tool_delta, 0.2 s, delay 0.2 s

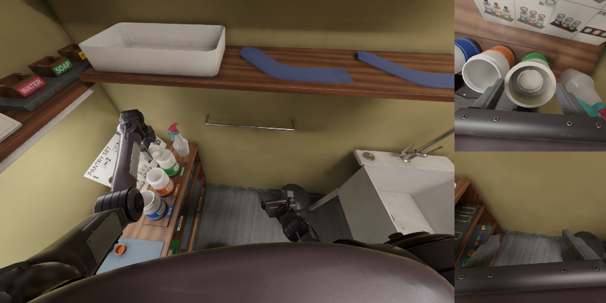R 200 664 258, -9 62 78, 99 0 12, 104. L -381 613 474, 0 100 0, -1 0 100, 84. Base. Head -7 53. Camera 1649, 0 80 60, 100 0 0

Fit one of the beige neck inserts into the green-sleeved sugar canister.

R500500500500500500500 L473518513500500500497 B500500500
